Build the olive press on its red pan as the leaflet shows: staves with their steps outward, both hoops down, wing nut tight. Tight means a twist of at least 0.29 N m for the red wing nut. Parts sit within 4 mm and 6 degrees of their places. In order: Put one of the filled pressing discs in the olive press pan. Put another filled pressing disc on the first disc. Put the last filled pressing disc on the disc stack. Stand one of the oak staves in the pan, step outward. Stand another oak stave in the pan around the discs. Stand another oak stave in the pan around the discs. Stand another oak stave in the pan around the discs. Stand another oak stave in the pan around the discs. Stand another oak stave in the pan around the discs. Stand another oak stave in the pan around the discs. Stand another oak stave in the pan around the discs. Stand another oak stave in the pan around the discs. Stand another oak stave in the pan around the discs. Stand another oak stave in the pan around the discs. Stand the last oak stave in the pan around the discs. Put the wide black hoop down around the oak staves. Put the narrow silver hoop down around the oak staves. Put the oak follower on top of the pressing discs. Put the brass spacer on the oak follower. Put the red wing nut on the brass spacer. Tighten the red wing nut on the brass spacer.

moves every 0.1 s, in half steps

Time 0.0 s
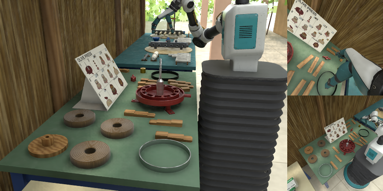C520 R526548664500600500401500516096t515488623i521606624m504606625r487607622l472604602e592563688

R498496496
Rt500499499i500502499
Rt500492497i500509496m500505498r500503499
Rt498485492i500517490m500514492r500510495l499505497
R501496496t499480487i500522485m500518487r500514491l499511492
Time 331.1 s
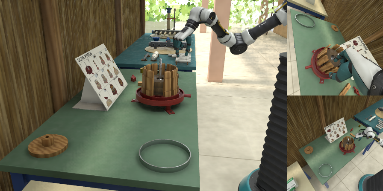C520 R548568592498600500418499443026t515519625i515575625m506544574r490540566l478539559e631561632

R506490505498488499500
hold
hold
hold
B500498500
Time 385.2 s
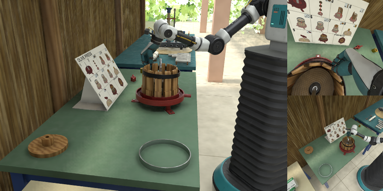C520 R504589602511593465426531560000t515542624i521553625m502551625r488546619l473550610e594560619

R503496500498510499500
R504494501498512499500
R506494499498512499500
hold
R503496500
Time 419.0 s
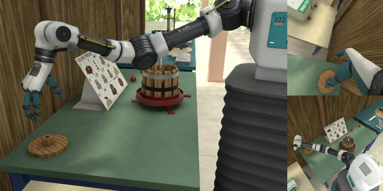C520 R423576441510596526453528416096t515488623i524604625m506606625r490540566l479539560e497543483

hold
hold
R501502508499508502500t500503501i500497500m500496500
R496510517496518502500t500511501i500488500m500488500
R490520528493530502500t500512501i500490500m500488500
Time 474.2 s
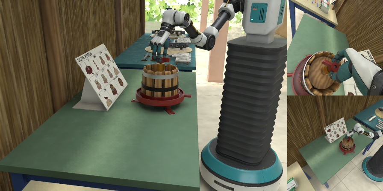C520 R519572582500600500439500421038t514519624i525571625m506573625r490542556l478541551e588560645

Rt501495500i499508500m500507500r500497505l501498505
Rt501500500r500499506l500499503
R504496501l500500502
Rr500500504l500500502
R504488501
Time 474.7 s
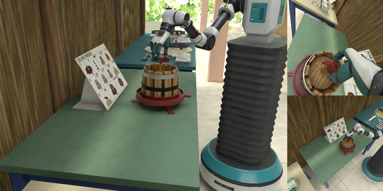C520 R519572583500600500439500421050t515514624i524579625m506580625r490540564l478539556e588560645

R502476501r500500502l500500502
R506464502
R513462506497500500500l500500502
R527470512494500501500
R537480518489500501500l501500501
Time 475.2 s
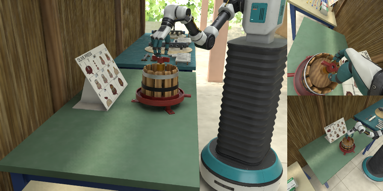C520 R521565584500600498439498421050t515514624i524579625m506580625r490540566l478539559e588560645

R539488519489502501500
R532492514493502499500
R520494507496500499500
hold
hold
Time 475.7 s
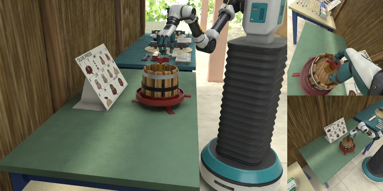C520 R528564586500600491438493422050t515514624i524579625m506580625r490540566l479539559e591566649

hold
hold
Ri500501500
Rt518505501i501511500m500506501r500500502
Rt543530493i502532494m500525502r499499518l500499507
Rt552553476i502550482m499548495r496527549l496509531
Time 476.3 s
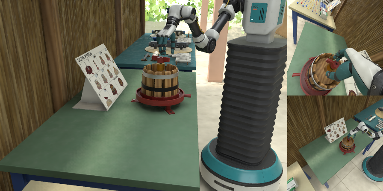C520 R528564586500600492438493422054t536521625i525593625m506589627r490539571l479538561e591565649

Rt533568460i502545477m498562478r492580545l486544543
Rt498564456i501527482m498545476r493598513l480579519
Rt486540471i500510492l484571494
Rt487516489i500505496l491536485
Rt496499503i496490509m500492507r501504497l497508494
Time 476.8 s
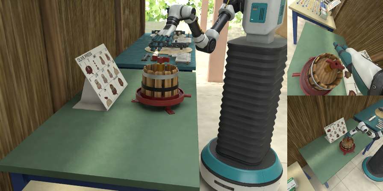C520 R527564586500600492438493422028t560602575i526639602m504651604r482638604l459618590e591565649

Rt496484511i491460524m499451522r501477513l500491507
Rt488471513i491428525m500408503r504426509l509454514
Rt476460506i496422511m502409464r507408472l518426491
Rt469460496i500448499m503446453r506435451l517436463
Rt477471493i501478496r503476460l516471461
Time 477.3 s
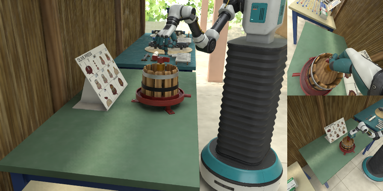C520 R527564586500600492438493422000t535561587i517554626m506546586r489543585l473543584e591565649

Ri500496499l506495479
Rt493495496i500502501m500500495r500499493l501500493
R503498500t494496497i499506501m500500496l500500496
R503510500t497498498
R503522500t498498499i500498500
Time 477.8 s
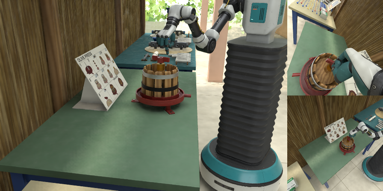C520 R527565586500600492438493422000t524546582i517548624m506544575r490540567l478538560e591566649

R503532500t497499498i500501501
R502532494
R500522472
R495506449i500499500
R478496442
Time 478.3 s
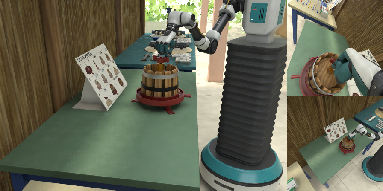C520 R527571581500600492438493422000t521544581i518547624m506543574r490540567l478538560e593566647

R460496451
R444496474i499502501
R437496497
R441496524i499503501
R453496544
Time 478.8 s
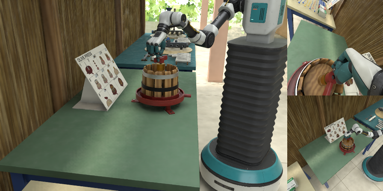C520 R513571576500600492438494421000t521544580i517546624m506543574r490540567l478538560e585556644

R474496559
R494496566
R521498562
R542496553
R558498533i500498499
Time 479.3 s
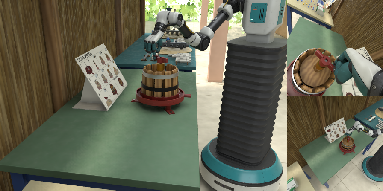C520 R513571591499600491438493422000t521544580i517551625m506543574r490540567l478538560e583563656

R566498511i500497499
R567498486i500497499
R559496464i501496499
R541496445
R518498434i500497499
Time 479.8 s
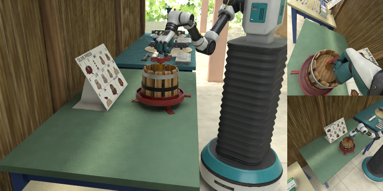C520 R527571587500600491438493422000t521544580i518547624m506543574r490540567l478538560e592569652

R493498434
R471498444i500501500
R451498462
R440498481i499503501
R438496508i499502501
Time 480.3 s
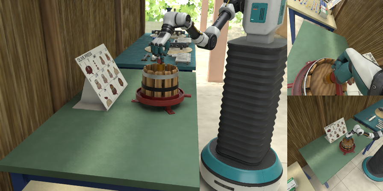C520 R518572574500600492438494421000t521544580i518545623m506543574r490540567l478538560e589559643

R446494530
R460494550i499502501
R480496561i499504501
R504498566
R528496560
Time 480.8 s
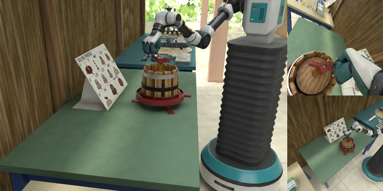C520 R510572586500600491438493422000t521544580i517548625m506543574r490540567l478538560e582560652

R550496547i499503501
R563496527
R568498500
R566498477i500498499
R551498454
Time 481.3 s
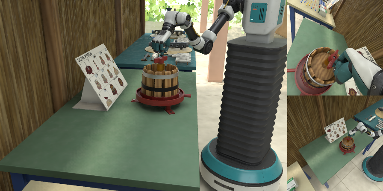C520 R523572591499600491438493422000t521544580i517551625m506543574r490540567l478538560e589569656

R534498440i500499500
R508498434i499503501
R485498437i499502501
R461498449i499500500
R447498466i500498499
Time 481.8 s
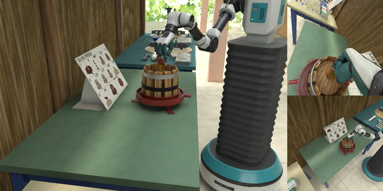C520 R524572576500600492438494421000t521544580i517549625m506543574r490540567l478538560e592562644

R438496493
R437496515
R449496539i500499500
R467496556i500501501
R492496566i500499500
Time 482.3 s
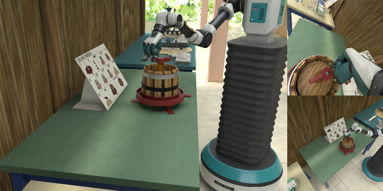C520 R510572581500600492438493422000t521544580i517547624m506543574r490540567l478538560e583557648

R513496566i500501500
R538496555
R553496539i500501500
R565498515i499502500
R569498492
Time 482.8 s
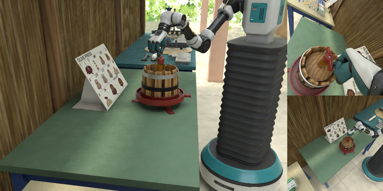C520 R518572593499600491438493422000t521544580i517547624m506543574r490540567l478538560e586567658

R561498468
R547498450
R523498438
R501498433
R475498440
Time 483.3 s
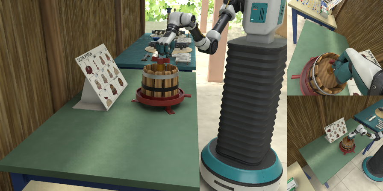C520 R527572581500600492438493422000t521544580i518546624m506543574r490540567l478538560e594566647

R458498454i499504501
R443496478
R436496501
R441496527
R454496545i499505502
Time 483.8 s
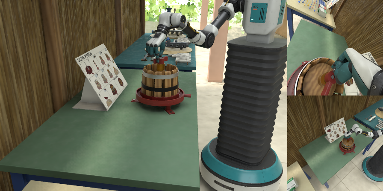C520 R513573576500600492438494421000t521544580i517546624m506543574r490540567l478538560e585557644

R476496560
R494496560i499506502
R504496539i499503501
Ri500501500
hold
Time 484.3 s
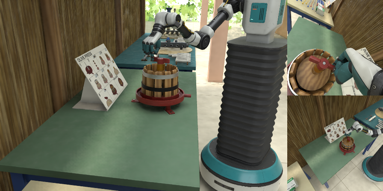C520 R509573587500600491438493422000t521544580i516553626m506543574r490540567l478538560e582560653

R504496498i499500500
Ri500499500
Ri500498499
R506496505i501495499
R516496518i500498500
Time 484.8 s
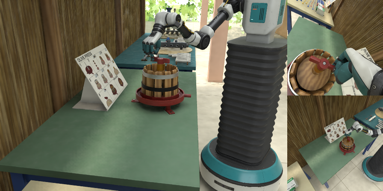C520 R510573587500600492438493422000t521544580i516553626m506543574r490540567l478538560e582560653

R528496529i501496499
R540496531i501496499
R546498523i501494498
R549496507i501495498
R549496494
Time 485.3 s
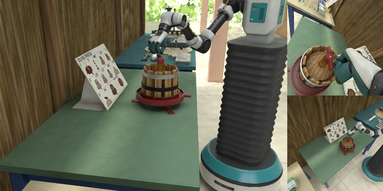C520 R518573593499600491438493422000t521544580i517548625m506543574r490540567l478538560e586568659

R548498483i501495498
R542496475
R535498464i500497499
R525498458i500498500
R511498452
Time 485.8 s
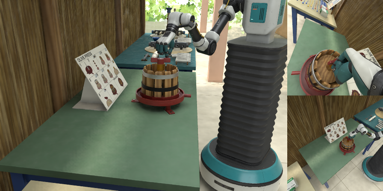C520 R527573586500600491438493422000t521544580i518543623m506543574r490540567l478538560e593569652

R502496454i499502501
R500498472i500501500
hold
Ri499504501
Ri499505502
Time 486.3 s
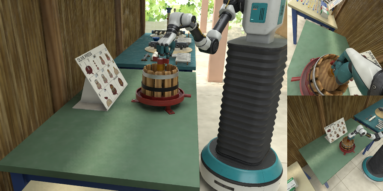C520 R527573580500600491438493422000t521544580i518544623m506543574r490540567l478538560e594567647

Ri499506502
hold
Ri499504501
R497498495
R492498485i499504501
R488498480
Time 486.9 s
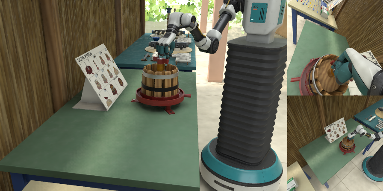C520 R527573579500600492438493422000t521544580i518544623m506543574r490540567l478538560e594566646

R484498479
R483498480
R479496482i498507502
R480496486i498509503
hold
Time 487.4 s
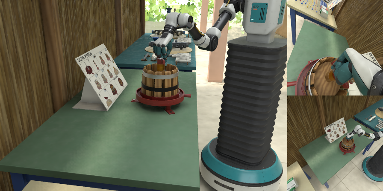C520 R523573576500600492438494421000t521543581i518541622m506543574r490540567l478538560e592562643

Ri498511504
Ri497513504
Ri497515505
Ri497516505
Ri497517505
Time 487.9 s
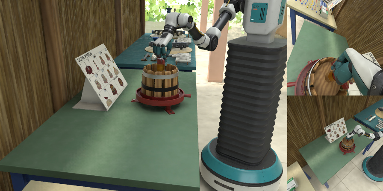C520 R523573576500600492438493421000t521543581i518540622m506543574r490540567l478538560e591562643

R495498496i496517505
R504498501i496518505
R515498507
R523498516i497517505
R523494522i497517504
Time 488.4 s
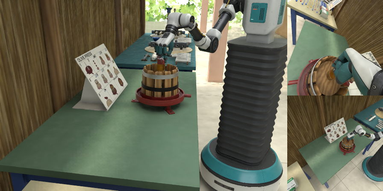C520 R526573578500600491438493422000t521544580i516555626m506543574r490540567l478538560e593564645

R517478520
R511460515i499505501
R507436511i500497500
R508428515i502489498
R516432531i502487497
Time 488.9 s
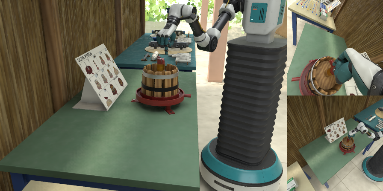C520 R528561582500600491438493422000t521544580i516556627m506543574r490540567l478538560e592563645

R525450555i502490497
R533464582
R539472603i500498500
R541476613
R543476611
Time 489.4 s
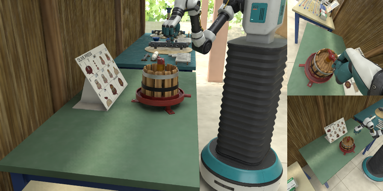C520 R536553605499600491438492422000t521544580i517548625m506543574r490540567l478538560e587568659

R537480596i500499500
R532482577
R524488552
R517492530
R510494513
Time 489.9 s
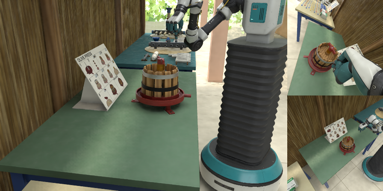C520 R542550620499600491438493422000t521544580i517548625m506543574r490540567l478538560e579568684

hold
hold
hold
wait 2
R503498497
hold
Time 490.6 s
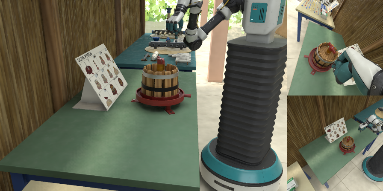C520 R542550620500600491438493422000t521544580i517548625m506543574r490540567l478538560e578568686

hold
hold
Ri500501500
Rt500500510i499510503m500500505r500500501
Rt498490531i499524504m499504522r500498515l501498506
Rt495464543i502547502m498526543r499512540l500502529
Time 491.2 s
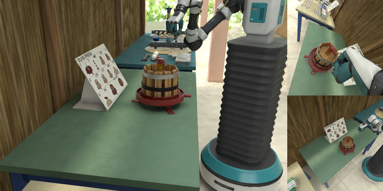C520 R542550620500600491438493422000t520541602i516562628m506544590r490538576l479537564e578568686

Rt495446530i503544499m498550542r498550552l496529546
Rt497458512i504531497m499557525r498566537l493557537
Rt499476500i503519496m500533507r499552513l494560512
Rt499491498i502511497m500517500r500520499l498535497
Rr500507498l501514495
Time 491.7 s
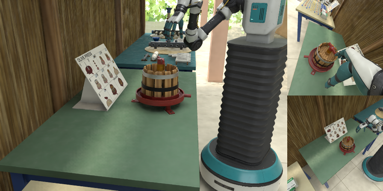C520 R542550620500600492438493422096t515489623i521604625m504604625r488603622l471599605e578568686

Rl501505497
Rt500499500l501504498
hold
hold
hold
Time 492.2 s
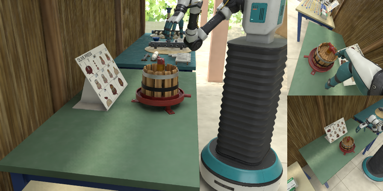C520 R542550620500600491438493422096t515487623i521606624m504606625r488606621l472603603e578568686

hold
hold
hold
hold
hold
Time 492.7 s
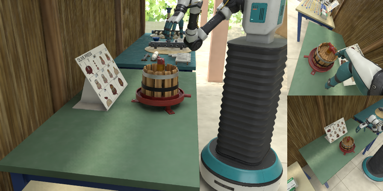C520 R542550620500600492438493422096t515487623i521606624m504606625r488606621l472604603e578568686

done
